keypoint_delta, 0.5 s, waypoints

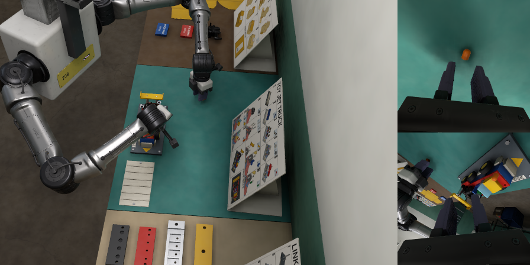R -72 1216 1039, 12 77 63, -64 54 -54, 27. L 75 1352 1304, 0 100 0, 53 0 -85, 29. Base. Camera 2194, 4 78 63, 100 -5 0

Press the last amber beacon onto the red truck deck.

R527512482460446544475462547 L500500500
